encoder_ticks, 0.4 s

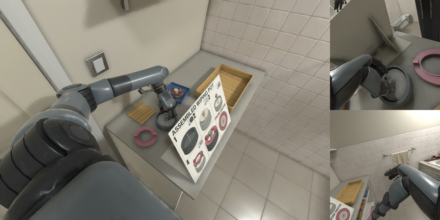R joints -21 49 32 127 -105 49 -136, 485 -294 379, 45 65 -61, 88 -44 18, 96, tips 17 -13 122, 29 106 123, 6 107 125, -18 107 121. L joints 26 61 -33 81 103 -78 -87, 512 349 75, 0 1 -100, 10 100 1, 36, tips 17 -21 124, 26 -73 125, 6 -73 125, -13 -42 60. Torso joints 744. Base. Head 38 49. Camera 111 48 695, 51 40 -76, 61 -79 0
1806,2611,2413,3492,852,2601,505,96,17,-13,122,29,106,123,6,107,125,-18,107,121,2348,2743,1674,2973,3221,1161,1053,36,17,-21,124,26,-73,125,6,-73,125,-13,-42,60,744,0,0,2048,2478,2610

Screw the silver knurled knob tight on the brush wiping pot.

1806,2611,2412,3492,850,2601,507,96,17,-13,122,29,106,124,6,107,125,-18,107,121,2163,2870,1704,3207,3084,1553,1603,36,17,-20,124,26,-74,125,6,-73,125,-13,-41,66,744,0,0,2048,2478,2610
